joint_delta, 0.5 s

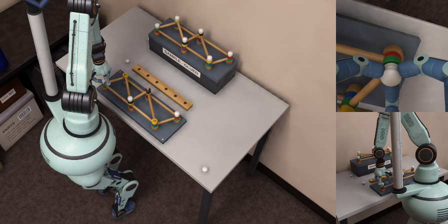R joints -52 22 143 -30 15 -9, 165 226 68, 0 -6 -100, -1 100 -6, 18, tips 0 -18 131, 15 7 131, -14 8 131. Torso joints 288. Base. Camera -190 -947 1576, 29 47 -83, 84 -53 -1

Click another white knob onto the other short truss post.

R500491501514508485509t500493501i505503500m494504500 B500500500
